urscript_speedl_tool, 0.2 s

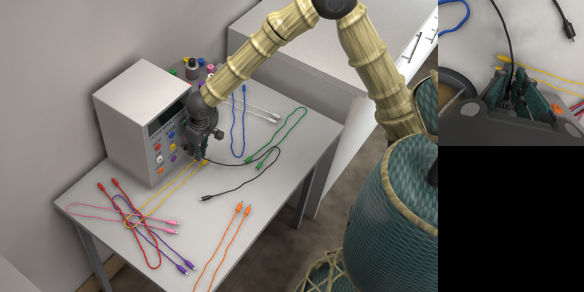R -52 1207 994, -7 100 4, -60 -1 -80, 12. Base. Camera 1283, 1 76 65, 100 -2 0

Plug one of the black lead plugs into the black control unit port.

speedl(in_tool([0.020, -0.001, 0.000, 0.01, 0.02, 0.00]), a=5)
rq_move(195)
set_base([0.000, 0.000, 0.00])
